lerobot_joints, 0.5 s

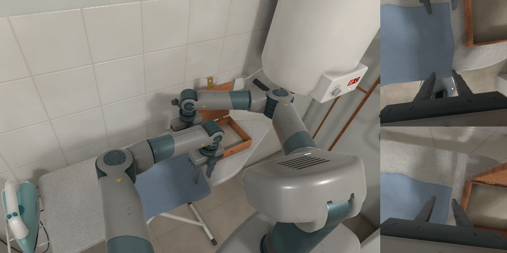R joints 80 48 -87 99 -97 86 -119, 618 -296 942, 0 1 -100, -17 -98 -1, 52. L joints 83 -16 -95 85 -97 87 -89, 439 -242 944, 0 1 -100, -18 -98 -1, 52. Torso joints 768. Base. Camera 54 250 1827, 50 -51 -70, -65 -75 8
{"right_j1.pos": 79.9, "right_j2.pos": 47.9, "right_j3.pos": -87.2, "right_j4.pos": 98.8, "right_j5.pos": -97.3, "right_j6.pos": 86.0, "right_j7.pos": -119.2, "right_grip.pos": 41, "left_j1.pos": 82.7, "left_j2.pos": -15.6, "left_j3.pos": -94.9, "left_j4.pos": 85.4, "left_j5.pos": -96.6, "left_j6.pos": 87.1, "left_j7.pos": -88.7, "left_grip.pos": 41, "t1.pos": 768.0, "forward.pos": 0.0, "left.pos": 0.0, "turn_left.pos": 0.0}

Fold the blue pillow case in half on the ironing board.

{"right_j1.pos": 79.9, "right_j2.pos": 48.4, "right_j3.pos": -87.6, "right_j4.pos": 98.7, "right_j5.pos": -97.4, "right_j6.pos": 85.5, "right_j7.pos": -119.6, "right_grip.pos": 41, "left_j1.pos": 82.4, "left_j2.pos": -17.6, "left_j3.pos": -95.1, "left_j4.pos": 83.1, "left_j5.pos": -97.2, "left_j6.pos": 86.6, "left_j7.pos": -88.4, "left_grip.pos": 41, "t1.pos": 768.1, "forward.pos": -0.1, "left.pos": 0.0, "turn_left.pos": 0.0}
